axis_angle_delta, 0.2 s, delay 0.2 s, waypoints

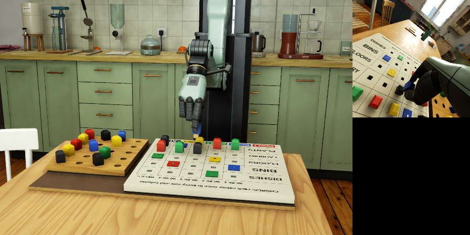R 560 10 121, 1 0 -100, 100 -3 1, 10, tips 19 35 149, 21 74 150, 8 54 76, -13 52 67. Camera 1775 248 463, -94 -23 -25, -24 97 1

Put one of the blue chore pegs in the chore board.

position: 0.0 6.4 -2.9; rotation: 0.15 -0.09 0.98 4.1; gripper: 0.0; thumb: 0.2 1.5 -0.4; index: 0.2 -1.5 -0.5; middle: 0.0 0.0 0.0; ring: 0.0 -0.1 0.1
